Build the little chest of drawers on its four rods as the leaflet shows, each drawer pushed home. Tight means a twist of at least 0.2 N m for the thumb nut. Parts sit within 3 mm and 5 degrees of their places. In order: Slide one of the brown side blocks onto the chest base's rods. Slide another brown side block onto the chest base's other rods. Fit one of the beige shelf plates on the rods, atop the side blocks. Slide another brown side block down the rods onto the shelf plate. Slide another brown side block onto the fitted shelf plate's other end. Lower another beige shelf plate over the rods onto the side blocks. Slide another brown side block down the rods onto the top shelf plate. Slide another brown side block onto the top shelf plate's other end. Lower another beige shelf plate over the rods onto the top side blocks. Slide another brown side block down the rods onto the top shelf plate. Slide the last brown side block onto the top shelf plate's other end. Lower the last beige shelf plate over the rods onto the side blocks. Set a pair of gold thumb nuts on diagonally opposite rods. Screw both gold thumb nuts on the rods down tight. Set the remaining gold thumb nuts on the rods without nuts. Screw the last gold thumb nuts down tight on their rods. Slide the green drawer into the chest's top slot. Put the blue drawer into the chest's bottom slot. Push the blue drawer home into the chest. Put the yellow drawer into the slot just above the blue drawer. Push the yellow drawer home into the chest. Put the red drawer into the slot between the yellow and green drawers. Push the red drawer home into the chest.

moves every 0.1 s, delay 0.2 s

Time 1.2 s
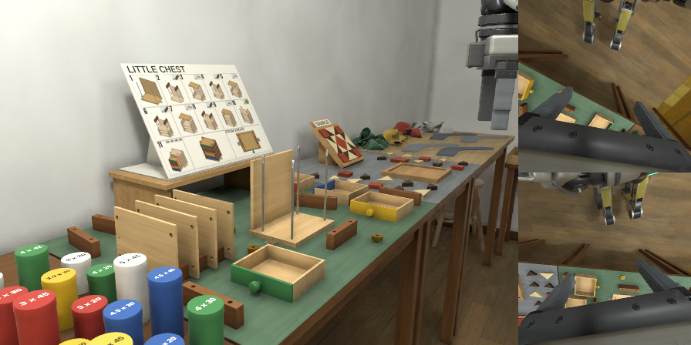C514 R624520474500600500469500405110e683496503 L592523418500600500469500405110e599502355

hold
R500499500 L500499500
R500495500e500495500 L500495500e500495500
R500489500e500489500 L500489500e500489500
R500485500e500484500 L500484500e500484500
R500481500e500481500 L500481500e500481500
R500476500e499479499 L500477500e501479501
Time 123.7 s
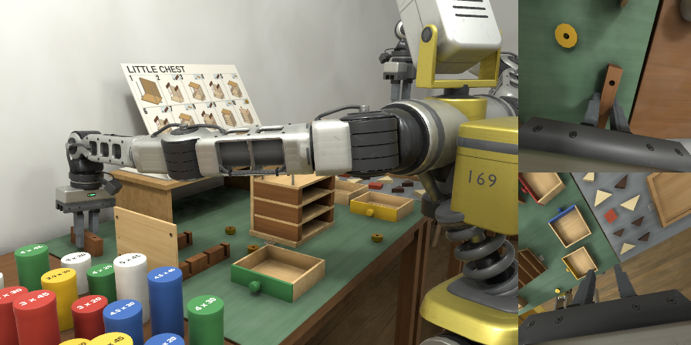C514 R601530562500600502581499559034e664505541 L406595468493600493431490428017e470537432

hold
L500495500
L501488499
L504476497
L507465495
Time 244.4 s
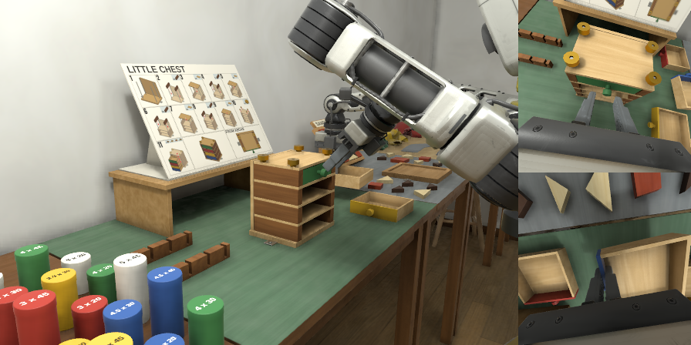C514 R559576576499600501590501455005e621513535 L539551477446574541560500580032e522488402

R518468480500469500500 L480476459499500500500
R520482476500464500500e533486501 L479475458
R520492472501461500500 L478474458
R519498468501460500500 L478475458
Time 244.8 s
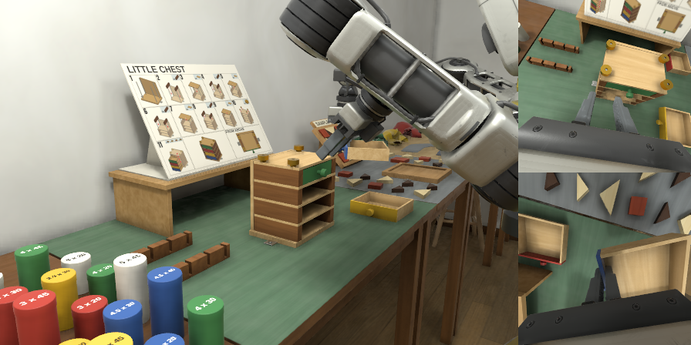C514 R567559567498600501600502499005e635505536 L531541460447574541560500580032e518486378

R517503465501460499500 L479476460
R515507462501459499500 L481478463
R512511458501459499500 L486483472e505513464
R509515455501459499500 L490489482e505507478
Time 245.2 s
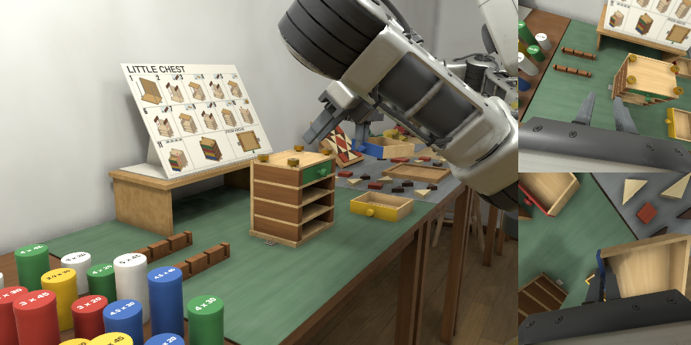C514 R576560551497600503577500564005e649506537 L522529440447574541560500580032e519494353

R506518453501459499500 L495494492
R504519449501460499500
R501518447501461499500e495500501
R500517446501462499500e487496500
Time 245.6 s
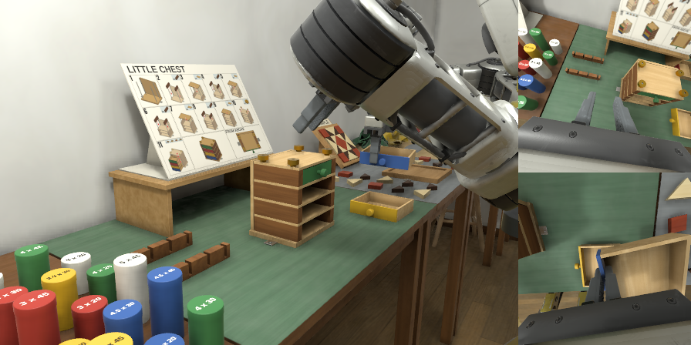C514 R579566533497600503532498595005e653508538 L519526435446574540560500580032e520496347

R498517445501463499500e479495500
R496517445501464499500
R494517445502465499500
R493518446502467500500
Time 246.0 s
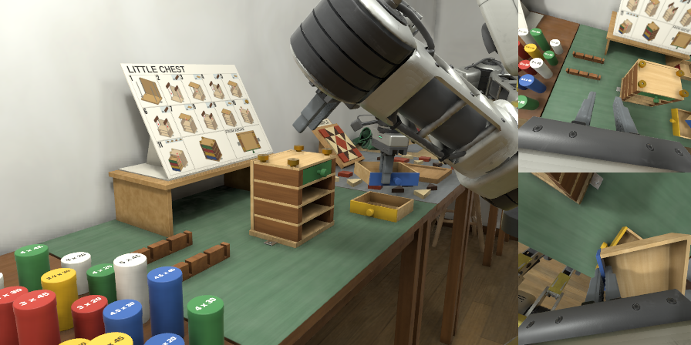C514 R579575506496600504467495594005e644506537 L519526435446574540560500580032e520495348

R493523450501471500500
R490526454501476499500e448502488
R482524457501483499500e443503482
R475520458500490500500e443506476 L499500499
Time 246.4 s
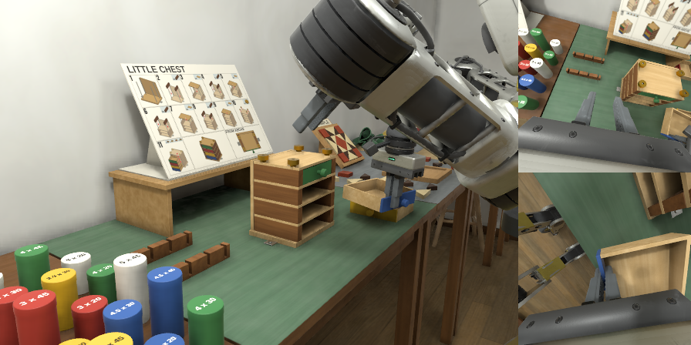C514 R577583486495600504432494573005e623506533 L519526435446574540560500580032e520495348

R469514459
R465508462
R467504473
R473503486
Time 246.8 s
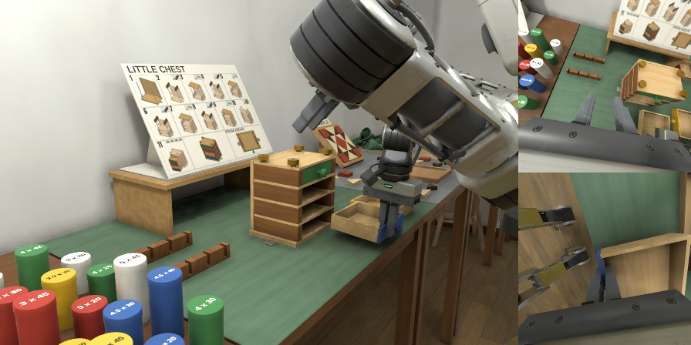C514 R566591467495600504423494563005e599509521 L519526435446574540560500580032e520495347

R481501497
R489500503
hold
hold
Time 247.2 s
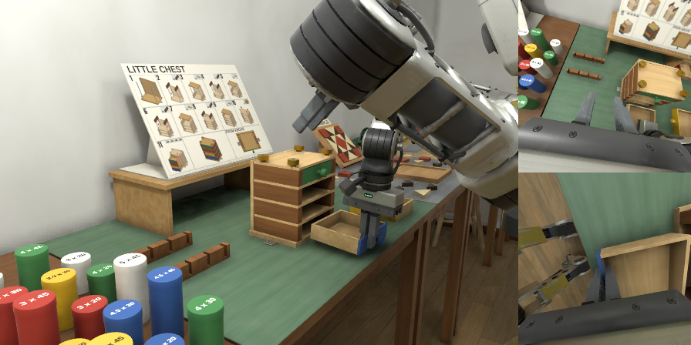C514 R556592461495600504423494563005e594512517 L519526435446574540560500580032e520495347

hold
R497501501501500501500
R495502502
R496501502
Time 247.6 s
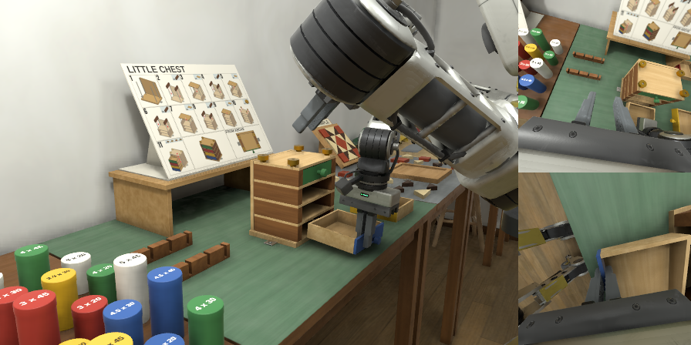C514 R555593462494600504423493563005e594512517 L519526435446574540560500580032e520496347

R497501501
R496502501
R494502502
R494501502
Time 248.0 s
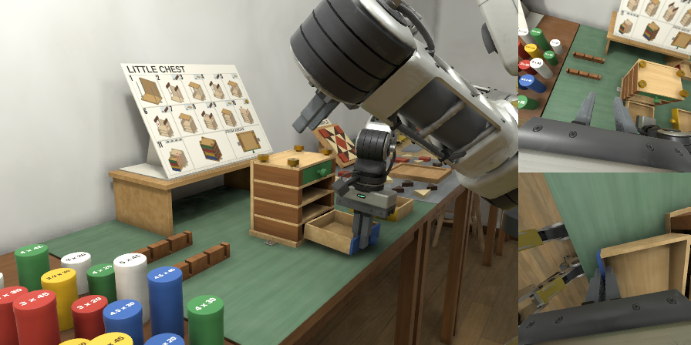C514 R553593463494600504423493563005e593512516 L519526435446574540560500580032e520496347

R495500502500499500500
R497499502
R498499502499500499500
hold
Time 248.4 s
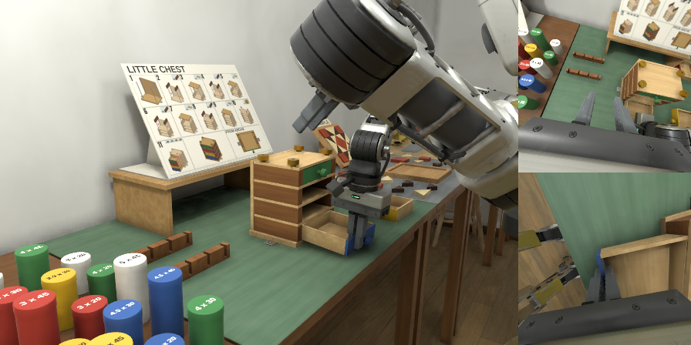C514 R551594464494600504423493563005e593513516 L519526435446574540560500580032e520496347

hold
hold
R492496510498498498500
R484493518497496496500
